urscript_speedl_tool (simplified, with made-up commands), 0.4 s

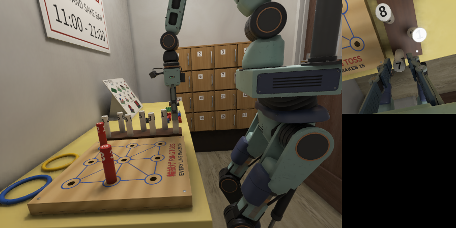R 2 172 694, -1 100 0, 2 0 100, 39. Base. Camera 255, -2 24 97, 100 8 0

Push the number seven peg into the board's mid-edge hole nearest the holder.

speedl(in_tool([0.001, 0.000, 0.008, 0.01, -0.01, 0.00]), a=5)
rq_move(255)
set_base([0.000, 0.000, 0.000])
